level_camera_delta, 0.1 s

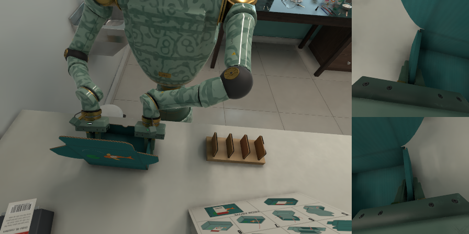R -292 656 310, -2 81 -59, -100 -1 3, 17. L -76 659 291, -6 82 -57, -100 -1 9, 10. Base. Camera 682, 4 82 58, 100 -5 0

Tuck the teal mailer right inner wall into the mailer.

R501507498498500501507 L502516496495500500514 B500500500
